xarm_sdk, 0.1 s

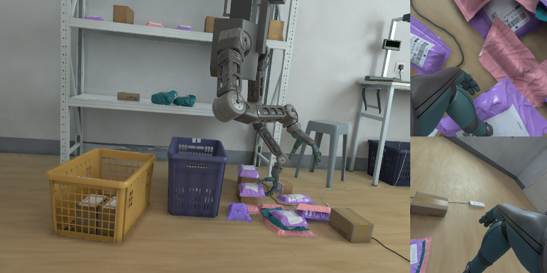R 390 -111 409, 0 0 -100, 100 0 0, 96, tips 15 -12 123, 21 106 124, 4 106 125, -13 107 122. L 150 307 83, -77 -28 -58, -54 -19 82, 72, tips 15 -3 124, 21 -90 125, 4 -91 125, -12 -91 122. Base. Camera 479 -1572 737, -36 91 -19, 92 38 9
right.set_servo_cartesian([390.3, -111.3, 408.6, 180.0, 0.0, 90.0])
right.set_gripper_position(850)
right.move_thumb(15.0, -12.1, 123.1)
right.move_index(21.1, 105.7, 124.2)
right.move_middle(4.0, 106.3, 125.3)
right.move_ring(-12.5, 106.7, 121.6)
left.set_servo_cartesian([149.6, 306.9, 83.1, 125.2, -0.2, -69.9])
left.set_gripper_position(641)
left.move_thumb(15.4, -3.2, 124.2)
left.move_index(21.0, -90.4, 125.1)
left.move_middle(4.1, -90.7, 125.3)
left.move_ring(-12.5, -91.4, 121.7)
base.move(0.0, 0.0, 0.0)

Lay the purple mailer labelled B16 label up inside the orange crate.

right.set_servo_cartesian([388.7, -111.3, 408.2, 180.0, 0.0, 90.0])
right.move_thumb(14.9, -12.0, 123.1)
right.move_index(21.1, 105.6, 124.3)
left.set_servo_cartesian([125.8, 297.8, 79.9, 125.3, -0.3, -70.2])
left.set_gripper_position(562)
left.move_thumb(15.4, -9.1, 124.2)
left.move_index(21.0, -84.6, 125.1)
left.move_middle(4.1, -85.9, 125.3)
left.move_ring(-12.5, -86.9, 121.7)
base.move(-0.3, -0.1, 0.0)
